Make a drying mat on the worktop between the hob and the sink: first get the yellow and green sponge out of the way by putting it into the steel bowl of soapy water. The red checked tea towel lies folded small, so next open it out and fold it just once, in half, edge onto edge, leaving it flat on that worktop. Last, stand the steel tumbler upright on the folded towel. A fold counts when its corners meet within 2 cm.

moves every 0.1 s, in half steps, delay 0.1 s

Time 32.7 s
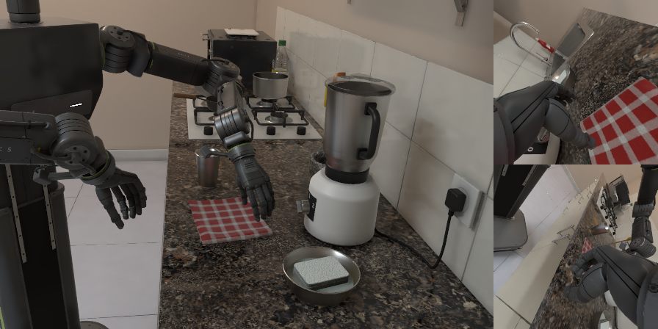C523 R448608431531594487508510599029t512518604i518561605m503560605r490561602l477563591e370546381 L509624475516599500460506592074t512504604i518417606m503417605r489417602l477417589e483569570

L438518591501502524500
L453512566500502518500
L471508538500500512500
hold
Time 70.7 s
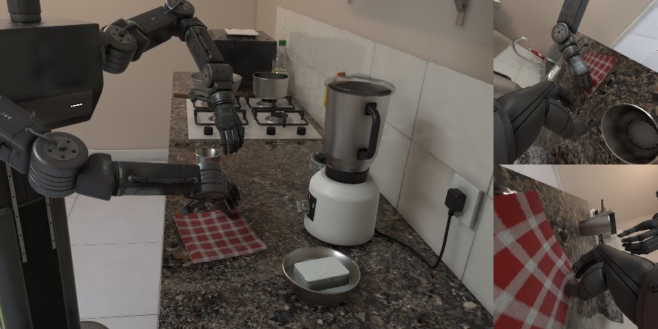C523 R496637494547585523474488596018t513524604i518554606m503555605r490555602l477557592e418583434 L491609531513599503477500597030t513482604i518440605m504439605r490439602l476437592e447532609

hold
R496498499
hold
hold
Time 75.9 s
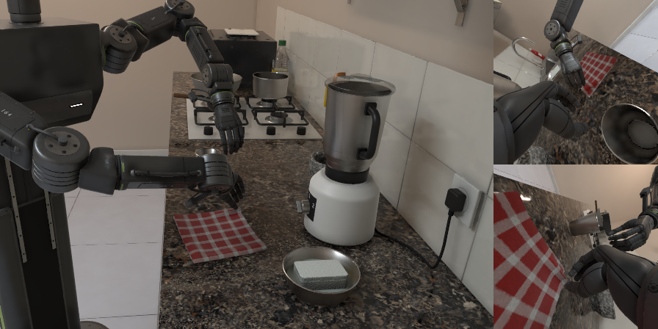C523 R498630493545585526475485595008t512529604i518549605m503550606r490550602l477552592e419580434 L491609531513599503477500597030t513482604i518440605m504439605r490439602l476437592e447532609

hold
hold
hold
hold
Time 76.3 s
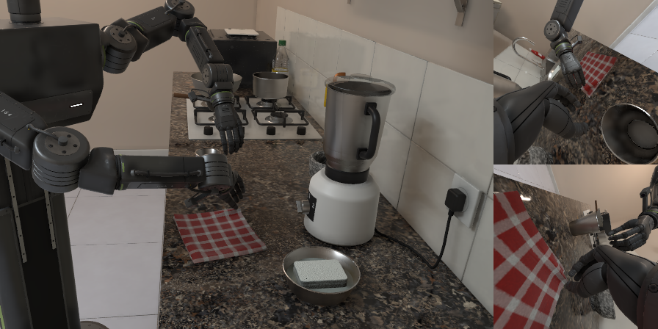C523 R498630493545585526474485595008t512529604i518549605m503550606r490550602l477552592e419580434 L491609531513599503477500597030t513482604i518440605m504439605r490439602l476437592e447532609

hold
hold
hold
hold
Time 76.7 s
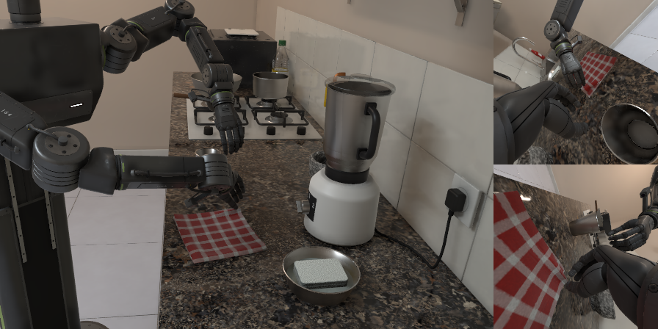C523 R498630493545585526474485595008t512529604i518549605m503550606r490550602l477552592e419580434 L491609531513599503477500597030t513482604i518440605m504439605r490439602l476437592e447532609

hold
hold
hold
hold
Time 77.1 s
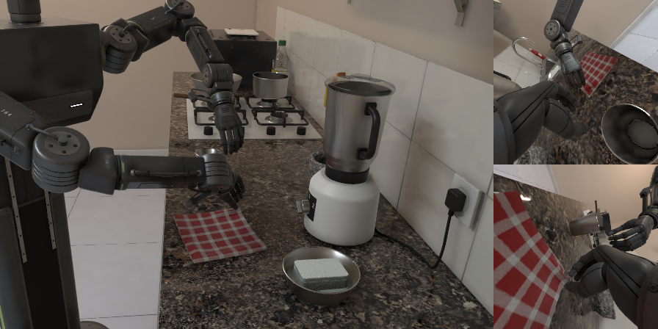C523 R498630493545585526474485595008t512529604i518549605m503550606r490550602l477552592e419580434 L491609531513599503477500597030t513482604i518440605m504439605r490439602l476437592e447532609

hold
hold
hold
hold
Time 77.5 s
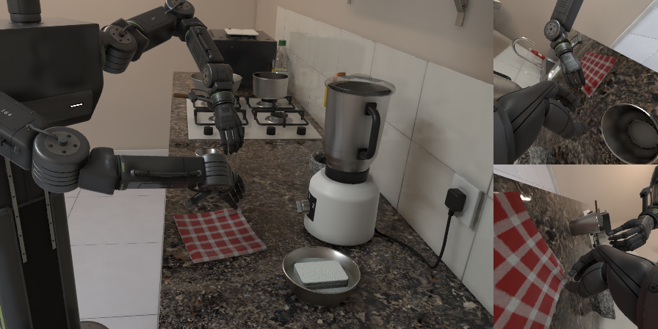C523 R498630493545585526475485595008t512529604i518549605m503550606r490550602l477552592e419580434 L491609531513599503477500597030t513482604i518440605m504439605r490439602l476437592e447532609

hold
hold
hold
hold
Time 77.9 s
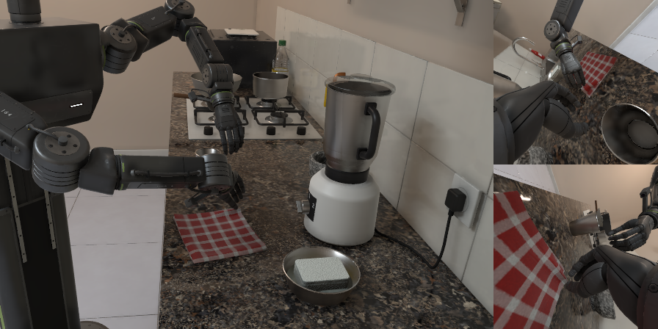C523 R498630493545585526474485595008t512529604i518549605m503550606r490550602l477552592e419580434 L491609531513599503477500597030t513482604i518440605m504439605r490439602l476437592e447532609

R503504510t500497500i500504500m500503499r500503500l500504500
R505510521t500496500r500504500
R505518521m500503500
R502520512
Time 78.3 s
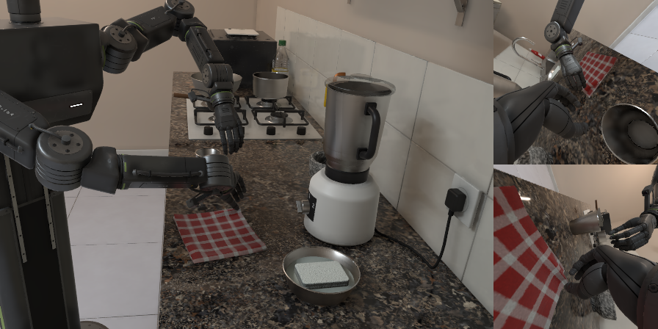C523 R499631495545585526474485595014t512526604i518553605m503552605r490553602l477555592e420581436 L491609531513599503477500597030t513482604i518440605m504439605r490439602l476437592e447532609

R497514504
R496506499
hold
R496500499
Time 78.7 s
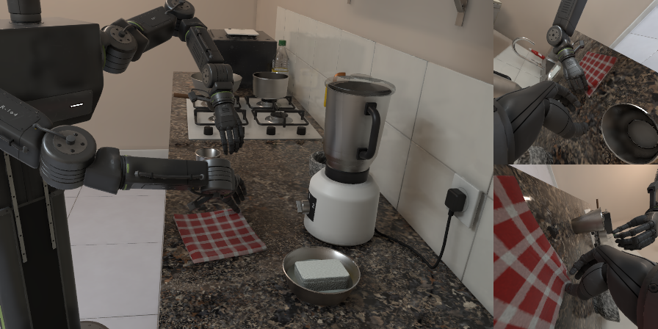C523 R500634496545585526474485595015t512525604i518553605m503553605r490554602l477555592e420582440 L491609531513599503477500597030t513482604i518440605m504439605r490439602l476437592e447532609

hold
hold
hold
Rt500505500i500496500m500495500r500494500l500495500
